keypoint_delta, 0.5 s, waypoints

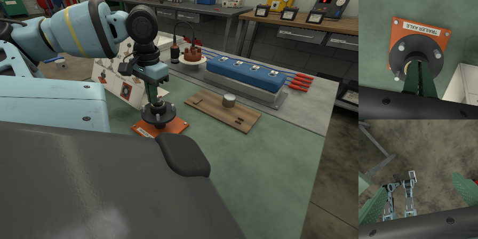R 401 122 -237, 0 100 0, 39 0 -92, 110. L -85 294 426, 0 100 0, -75 0 66, 4. Base. Head 67 42. Camera 437, 0 67 74, 100 0 0

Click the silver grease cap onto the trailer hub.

R500500501 L500500500489500509510500490
